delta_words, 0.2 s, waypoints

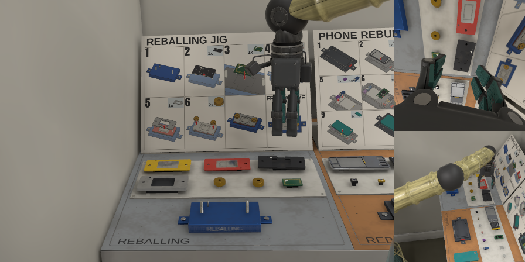R 176 376 962, 1 100 -1, 25 0 97, 68. Camera 487, -2 37 93, 100 4 0

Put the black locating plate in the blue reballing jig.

R left 9 down 38 away 11 tipaway 1 ccw 1
